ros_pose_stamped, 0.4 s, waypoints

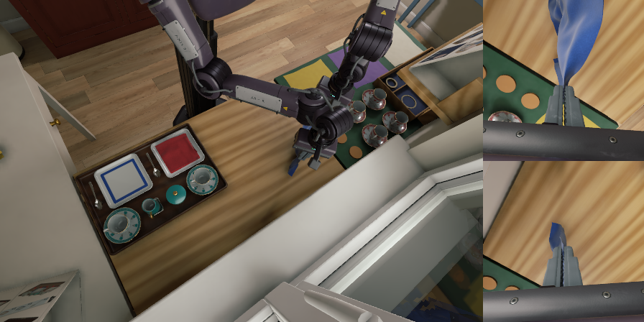R 586 -56 224, 1 0 -100, -82 -58 -1, 2. L 495 122 223, 0 0 -100, -91 -41 0, 2. Base. Camera 630 -443 886, -21 30 -93, 62 78 12
right_pose: {position: {x: 0.5857, y: -0.0564, z: 0.2237}, orientation: {x: -0.888, y: 0.459, z: -0.001, w: 0.003}}
right_gripper: {position: 0.0018}
left_pose: {position: {x: 0.4951, y: 0.1219, z: 0.2229}, orientation: {x: 0.839, y: -0.544, z: 0.000, w: 0.001}}
left_gripper: {position: 0.0020}
base: {forward: 0.0000, left: 0.0000, turn_left: 0.000}

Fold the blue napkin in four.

right_pose: {position: {x: 0.5766, y: -0.0629, z: 0.2532}, orientation: {x: -0.823, y: 0.568, z: -0.001, w: 0.002}}
right_gripper: {position: 0.0000}
left_pose: {position: {x: 0.5098, y: 0.1323, z: 0.2534}, orientation: {x: 0.810, y: -0.587, z: 0.000, w: 0.000}}
left_gripper: {position: 0.0000}
base: {forward: -0.0001, left: 0.0000, turn_left: 0.000}
